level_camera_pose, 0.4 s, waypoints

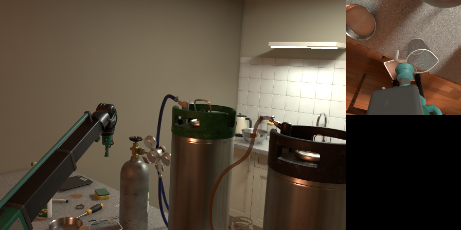R -261 423 1500, 2 100 8, 100 -2 -7, 40. Camera 797, 1 15 99, 100 -4 0
R435606625502600508600498493040

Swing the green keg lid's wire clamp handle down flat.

R437577602511596526595498468040
